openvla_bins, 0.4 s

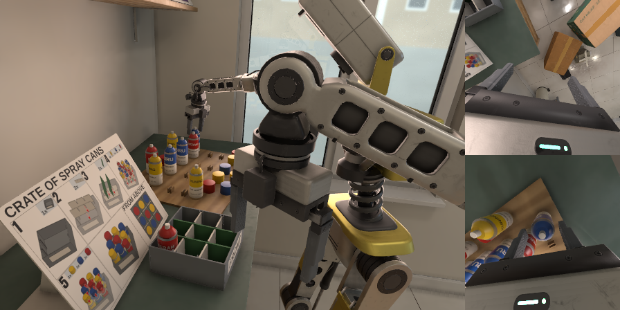R -174 -114 1426, -17 87 46, 61 -27 75, 63. L 49 116 402, -6 92 38, 68 32 -66, 110. Base. Camera 566, 6 -92 -38

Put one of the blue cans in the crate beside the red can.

128 137 132 128 128 128 146 128 128 128 128 128 128 255 128 128 128
